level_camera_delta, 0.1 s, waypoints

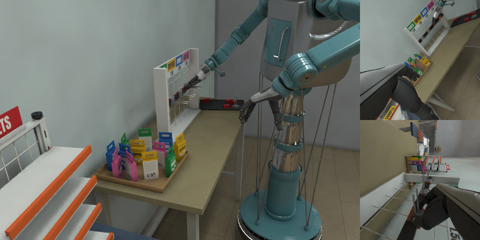R 35 487 1542, -69 68 23, -35 -4 -94, 11, tips 15 28 124, 16 63 125, 6 45 63. L 251 417 901, 0 100 0, 81 0 -58, 96, tips 15 12 123, 21 -106 124, 4 -106 125. Base. Camera 703, -1 40 91, 100 4 0

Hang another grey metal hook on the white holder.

R500506500500500500489t500512497i502487496m500500500 L500500501 B500500500
